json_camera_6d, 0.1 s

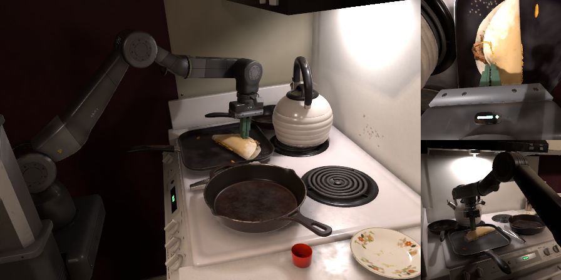R 120 -19 1192, -1 92 39, -91 15 -39, 2. Camera 557, -10 -90 -43
{"arm": {"position": [0.120, -0.019, 1.192], "rotation": [0.416, 0.355, -0.837, -0.909, 0.151, -0.387], "gripper": 0.002}}

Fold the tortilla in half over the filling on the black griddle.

{"arm": {"position": [0.119, -0.022, 1.190], "rotation": [0.420, 0.353, -0.836, -0.908, 0.156, -0.390], "gripper": 0.003}}
